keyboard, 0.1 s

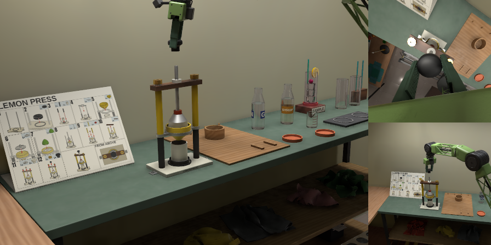R -34 127 1443, -17 99 3, 18 0 98, 44. Base. Camera 536, -1 25 97, 100 3 0

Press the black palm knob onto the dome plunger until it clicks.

> x10
